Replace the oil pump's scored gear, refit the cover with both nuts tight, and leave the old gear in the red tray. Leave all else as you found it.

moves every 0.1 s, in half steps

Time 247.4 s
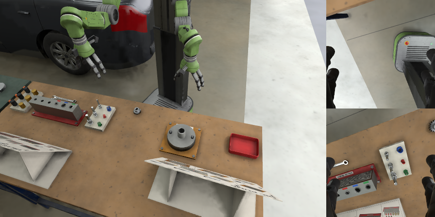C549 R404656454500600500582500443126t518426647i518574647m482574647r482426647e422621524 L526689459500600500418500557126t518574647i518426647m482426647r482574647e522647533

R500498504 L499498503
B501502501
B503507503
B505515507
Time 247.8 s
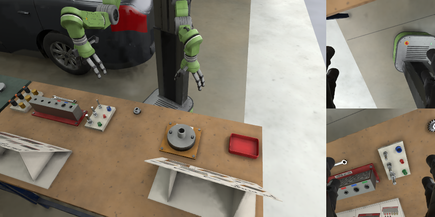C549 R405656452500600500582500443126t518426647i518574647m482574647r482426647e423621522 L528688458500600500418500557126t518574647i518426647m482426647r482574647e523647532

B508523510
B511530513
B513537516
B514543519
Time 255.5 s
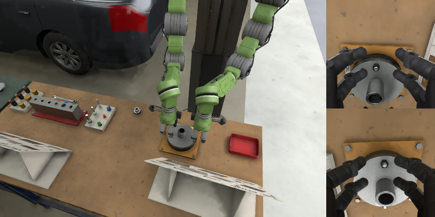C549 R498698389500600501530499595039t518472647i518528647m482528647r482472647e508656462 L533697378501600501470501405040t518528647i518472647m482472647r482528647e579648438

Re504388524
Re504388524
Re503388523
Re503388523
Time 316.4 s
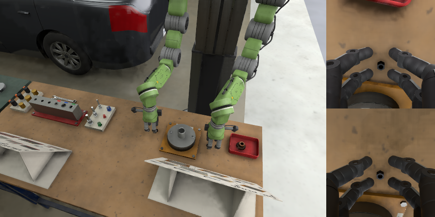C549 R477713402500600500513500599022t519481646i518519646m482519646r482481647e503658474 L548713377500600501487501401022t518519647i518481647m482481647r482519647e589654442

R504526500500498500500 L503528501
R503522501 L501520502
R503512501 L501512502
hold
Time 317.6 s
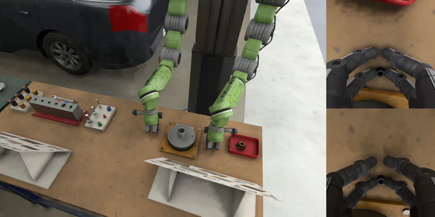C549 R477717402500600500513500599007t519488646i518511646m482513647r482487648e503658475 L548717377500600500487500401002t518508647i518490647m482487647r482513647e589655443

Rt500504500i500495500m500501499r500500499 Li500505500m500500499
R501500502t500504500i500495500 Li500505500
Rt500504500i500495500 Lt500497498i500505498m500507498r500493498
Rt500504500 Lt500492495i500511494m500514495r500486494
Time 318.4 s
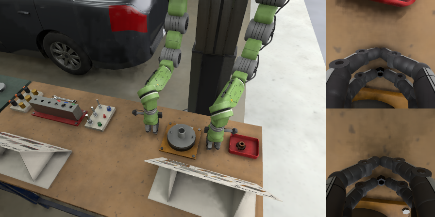C549 R477716402500600500513500599000t519493646i518506646m482514646r482488646e503658475 L548716377500600500487500401000t518504646i518493646m482488646r482512646e589655443

R501458502m500494499 L501458502
R506440500 L497438503500494500500
R527428487500496500500r500506498 L473428513500468500500t500490495i500514493m500517493r500483492
R551430471500492500500 L446432527500440500500t500498499i500503499m500506498r500493498
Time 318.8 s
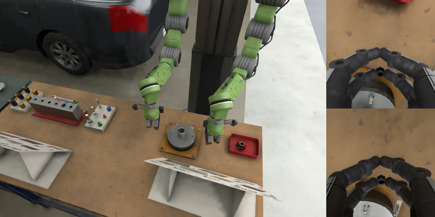C549 R481703400500600499511501599000t519493646i518506646m482513647r482488647e504656473 L545704378500600500502500400000t518504646i518493646m482488646r482512647e588653442

R569454458500490500500 L426454535500420500500t500499499i500501499m500505498r500494498e464480497
R574484454502490499500 L420484537502414499500t500499499m500506498e461484499
R561502464502492499500 L436502528502430499500e470488500
R538506478500494500500 L461506516500456500500
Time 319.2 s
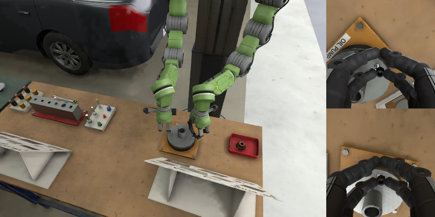C549 R494701392499600501505499600000t519493646i518506646m482513647r482488647e507653466 L530701384501600500553500415000t518505646i518492646m482487647r482512647e581649442

R518506492 L484506509501480502500
L496500506501494502500
R502498504
Li500503499
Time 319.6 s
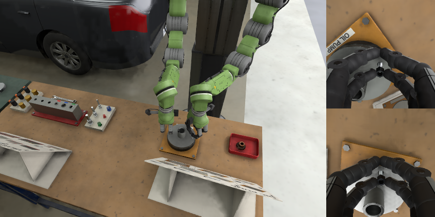C549 R495701391500600500504500600000t519493646i518506646m482513647r482488647e508654466 L529701385500600500557500418000t518505646i518492646m482487647r482512647e580649443

hold
hold
R502506499 L500506500
R502512499 L500512500
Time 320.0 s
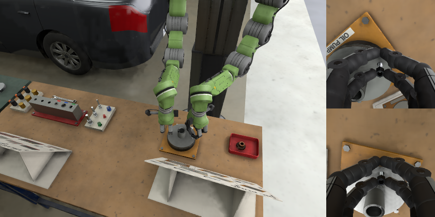C549 R495702391500600500504500600000t519493646i518506646m482513647r482488647e508654466 L529702385500600500557500418000t518505646i518492646m482487647r482512647e580649442

R503512501i500496498 L503512501
R501510502 L503510501
R501508502 L501510502
R501508502500504500500 L501510502498504501500
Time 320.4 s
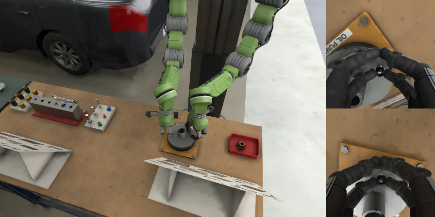C549 R495705391500600500504500600000t519493646i518506646m482513647r482488647e508654466 L529705385500600500557500418000t518505646i518492646m482487647r482512647e580650442

R502504506500526500500 L504506498500526500500
R504502509500550500500 L504502494500550500500
R503502512500562500500t500502499 L505502491500562500500
R505500511500562500500 L505500491500564500500i500504499
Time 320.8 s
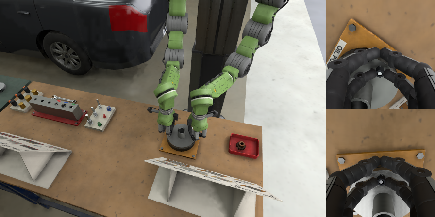C549 R495705392500600500538500592000t519493646i518506646m482513647r482488647e508655467 L529705383500600500525500403000t518505646i518492646m482487647r482512647e580650442

R506500510500562500500 L503500492500564500500
R506500510500560500500 L503500492500558500500
R505500507500538500500 L502500495500536500500t500497499
R503500503500514500500 L502500499
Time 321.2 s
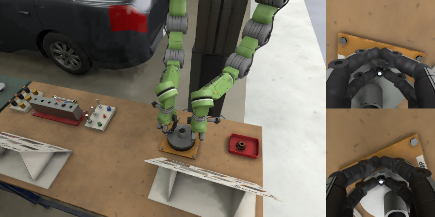C549 R496705393500600500567500574000t519493646i518506646m482513647r482488647e508656469 L529705382500600501491500400000t518505646i518492646m482487647r482512647e579650441

Rm500495498
R501500502
Lt500498499
Rt500499499i500500499m500497498r500503498 Lt500501499i500500499m500504498r500497498
Rt500493500i500507500m500501499r500498499 Lt500508500i500494500m500500499r500502499
Rt500489500i500512501m500504500r500495500 Lt500512501i500490501m500496500r500505500
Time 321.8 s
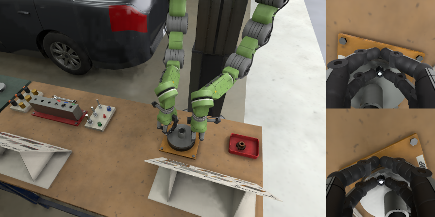C549 R496705393500600500567500574000t519491646i518507646m482514646r482487646e508657469 L530705382500600500491500400000t518507646i518491646m482486647r482512646e579650441

Rr500495500 Lm500496500r500506501
Lm500496500
Ri500503500 Li500498500m500499500r500502500
Rt500501500
Rt500501500
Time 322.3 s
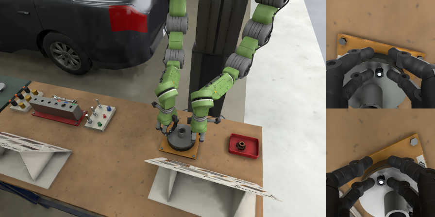C549 R496705393500600500567500574020t519482646i518518647m482517646r482482646e508657469 L530705382500600500492500400019t518518647i518483647m482482647r482517646e579650441

hold
R498498501500492500500 L503498501500506500500
R487498499500452500500i500499500 L511498495500524500500
R476498495500416500500 L518498492500540500500
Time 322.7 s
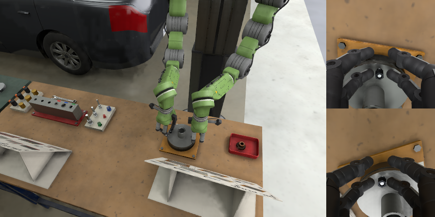C549 R494705393500600500549500587019t519483646i518518647m482517646r482482646e508656468 L531705381500600500480500402019t518518647i518483647m482483647r482517646e580650440

R478498488500434500500 L517498504498532501500
R490496480498474501500 L508498520
R515498479498494501500 L487498527500502500500
R536498487 L469498519
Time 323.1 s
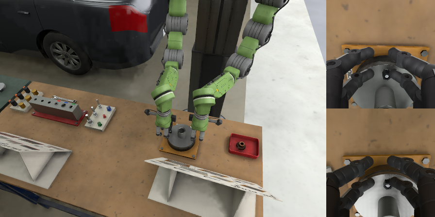C549 R494705389500600500529500596019t519483646i518517647m482524648r482482646e507654465 L530705384500600500471500404019t518518647i518483647m482483647r482524648e581652443

R538496514 L466500490r500495499
R524498542m500492498 L479500459r500492498
R495500545m500497499 L509498458r500496499
R471500523 L534498482r500499500
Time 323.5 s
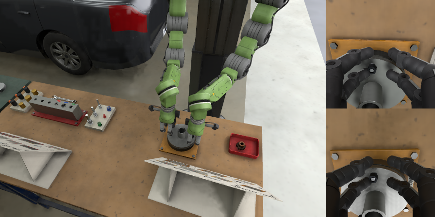C549 R496705395500600499529501596018t519483646i518517647m482517646r482475648e509656470 L528705378500600501470501404019t518518647i518483647m482474648r482517646e577648437

R463502489r500506499 L541498516
R480500461m500501500r500509498 L525498544m500510498
R509496458r500504499 L496500543m500504499
R535498479r500501500 L471500523m500501500
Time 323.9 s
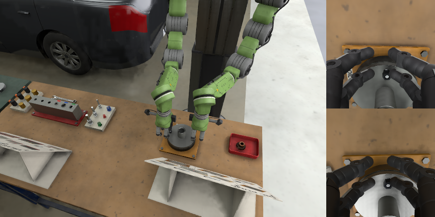C549 R494705389500600500529500596018t519483646i518517647m482524648r482483646e507654465 L531705384500600499471499404019t518518647i518483647m482483647r482523648e581651443

R538498514m500495499 L463502489
R523498545m500492498 L477500460m500499500r500492498
R493498546 L507496460r500497499
R469498524m500499500 L534498482
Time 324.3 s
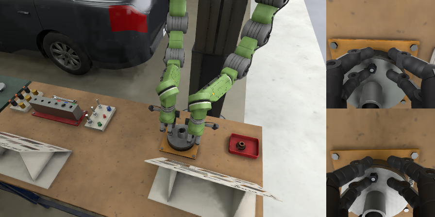C549 R496705395500600499529501596018t519483646i518517647m482517646r482475649e509656470 L528705378500600501470501404019t518518647i518483647m482475648r482517646e577648437

R463502489 L541500516m500506498r500501500
R480502461r500509498 L526498543m500510498
R509498458r500503499 L497500545m500504499
R535498479 L471500523m500501500
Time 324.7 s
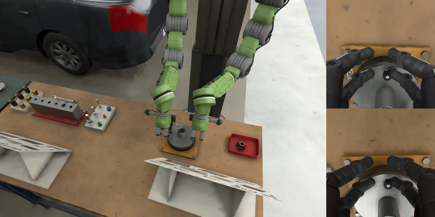C549 R494705389500600500529500596018t519483646i518517647m482524648r482483647e507654465 L531705384500600499471499404019t518518647i518483647m482483646r482524648e581651443

R538496514r500499500 L463500489m500499500r500495499
R523496545m500492498 L477500460r500492498
R493498546 L507498460
R469500524m500499500 L534498482r500499500
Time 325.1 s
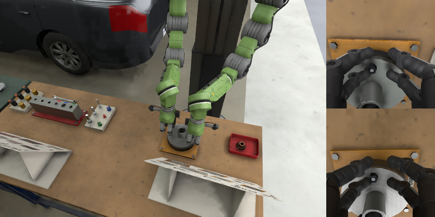C549 R496705395500600499529501596018t519483646i518517647m482517646r482475648e509656470 L528705378500600501470501404019t518518647i518483647m482475648r482517646e577648437

R465502488r500506498 L541498516m500506499
R481500460r500509498 L526498543m500509498
R509496458r500504499 L497500545
R533498480r500501500 L470500521m500501500
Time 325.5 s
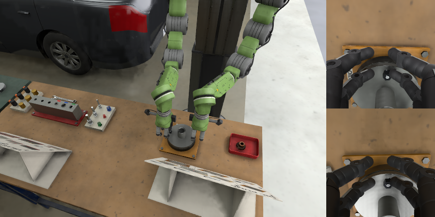C549 R494705389500600500529500596018t519483646i518517647m482524648r482484646e507654465 L531705384500600499471499404019t518518647i518483647m482483646r482524648e581651443

R538498514 L463500489
R522498543m500492498r500499500 L478500462r500492498
R493500546m500497499 L507498460r500497499
R469498526 L533498480r500499500
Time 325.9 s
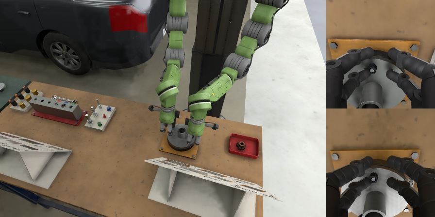C549 R496705395500600499529501596018t519483646i518517647m482517646r482475648e509656470 L528705378500600501470501404019t518518647i518483647m482475649r482517646e577647437

R463500489m500501500 L541498516
R479500459m500501500r500509498 L526498543m500510497r500501500
R510498457r500504499 L497500545m500504499
R535498479r500501500e503490481 L471500523m500501500e484504502
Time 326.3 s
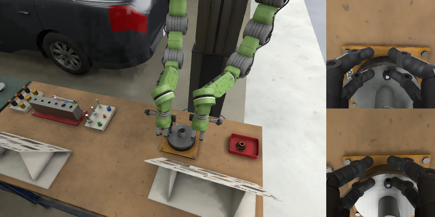C549 R494705389500600500529500596018t519483646i518517647m482525648r482483646e507654465 L531705384500600499471499404019t518518647i518483647m482483646r482524648e581651443

R537498517m500494499 L463500489r500495499
R523498545m500491498 L477500460m500499500r500492498
R493500546m500496499 L507496460
R471498525m500499500 L534498482r500499500
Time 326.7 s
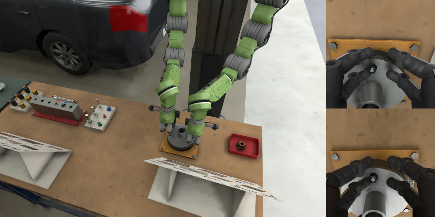C549 R496705395500600499529501596018t519483646i518517647m482516646r482475648e509656471 L528705378500600501470501404019t518518647i518483647m482475648r482517646e577648437

R465500488e486500476 L541498516m500506499e516504502
R479500459m500501500r500509498 L526498543m500510498
R509498458r500504499 L497500545m500504499
R534500482r500501500 L472500522m500501500
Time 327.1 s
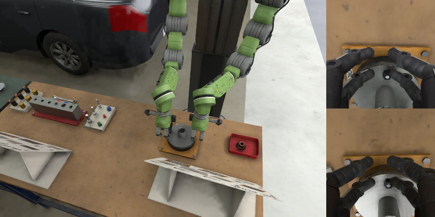C549 R494705389500600500529500596018t519483646i518517647m482524648r482483646e507655465 L531705384500600499471499404019t518518647i518483647m482483646r482524648e581651443

R539498516m500494499e509498496 L463502489e470492475
R523496545m500492498r500499500 L477500460m500499500r500492498
R493500546 L507496458r500497499
R469500524m500499500 L534496482
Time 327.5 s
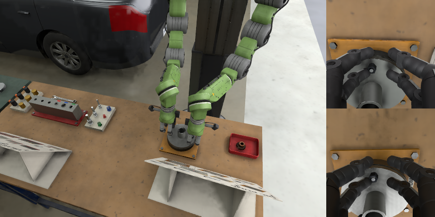C549 R496705395500600499529501596018t519483646i518517647m482517646r482475648e509656470 L528705378500600501470501404019t518518647i518483647m482474648r482517646e577648437

R463502489r500506499 L542498517m500507498
R480500461r500509498 L526498543m500510498
R509498458m500501500r500504499 L496502543m500504499r500501500
R535498479r500501500 L471502523m500501500
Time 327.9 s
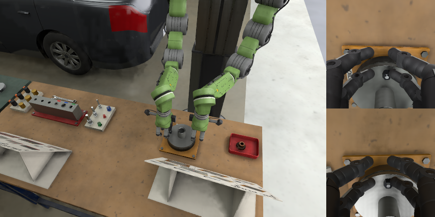C549 R494706389500600500529500596018t519483646i518517647m482525648r482484646e507654465 L531705384500600499471499404019t518518647i518483647m482483646r482524648e581652443

R538498514m500495499r500499500 L463502489m500499500r500496499
R523496545m500491498 L477500460r500492499
R493500546m500496499 L507496460r500496500
R471498523m500499500 L534496484r500499500
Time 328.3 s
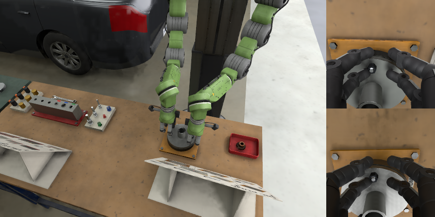C549 R496705395500600499529501596018t519483646i518517647m482517646r482476648e509656470 L528705378500600501470501404019t518518647i518483647m482475648r482517647e577648437

R463502489 L541498516m500506499
R480500461r500508498 L526498543m500510498
R509498458 L496502543m500504499
R533498480r500501500 L471500523m500501500
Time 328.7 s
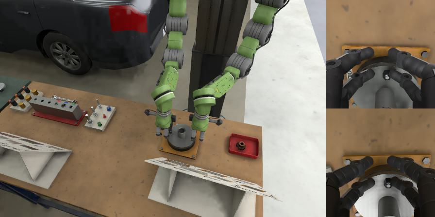C549 R494705389500600500529500596018t519483646i518517647m482525648r482483646e507654465 L531705384500600499471499404019t518518647i518483647m482483646r482524648e581652443

R539498516 L463500489
R525498544m500491498 L478500462r500492498
R493500546m500497499 L507496460r500497499
R469498524 L534498482
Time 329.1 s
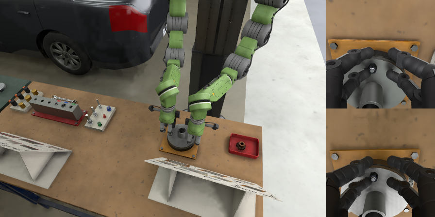C549 R496705395500600499529501596018t519483646i518517647m482517647r482475648e509656470 L528705378500600501470501404019t518518647i518483647m482475649r482517646e577648437

R463502489 L541498516
R479502459m500501500r500509498 L526498541m500509498
R509498458r500504499 L496500543m500504499r500501500
R532498478r500501500 L471500525m500501500
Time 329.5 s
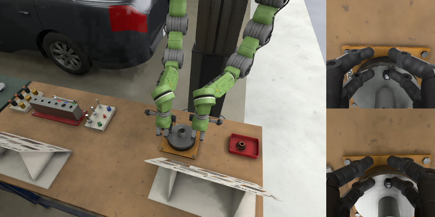C549 R494706389500600500529500596018t519483646i518517647m482525648r482483646e507654465 L531705384500600499471499404019t518518647i518483647m482483647r482524648e581651443

R530498505m500494499 L470502501
R511496521m500491498 L487502484m500499500r500492499
R497498523m500494498 L503498481r500495499
R491498515m500499499 L511496491r500498500
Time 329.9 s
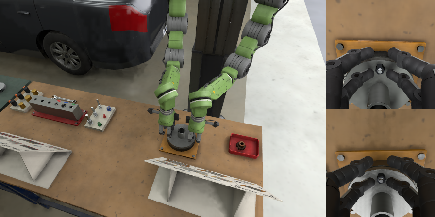C549 R496705392500600500529500596018t519483646i518517647m482516646r482483647e508655467 L528705381500600500471500404019t518518647i518483647m482483647r482517646e578649440

R494498507m500501500 L513500499
Lr500501500
hold
hold
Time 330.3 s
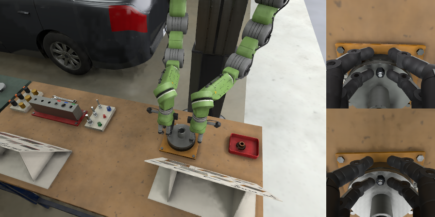C549 R495705392500600500529500596018t519483646i518517647m482517646r482483647e508655468 L530706381500600500471500404019t518518647i518483647m482482647r482517646e579650440

R491504504 L510500498
R483502505 L518500497
R482500494 L519500509
R492498482 L509498522
